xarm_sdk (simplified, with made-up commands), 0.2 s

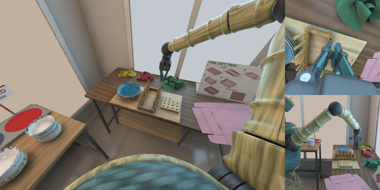R 764 -314 168, -1 -1 -100, -52 -85 1, 9. Base. Head -11 43. Camera 133 -16 610, 72 -14 -68, -19 -98 0
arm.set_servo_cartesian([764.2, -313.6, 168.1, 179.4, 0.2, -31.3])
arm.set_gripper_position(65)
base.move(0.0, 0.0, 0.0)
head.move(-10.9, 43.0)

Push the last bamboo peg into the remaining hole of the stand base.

arm.set_servo_cartesian([774.4, -311.0, 164.1, 179.8, -0.3, -31.3])
arm.set_gripper_position(0)
base.move(0.2, 0.1, 0.0)
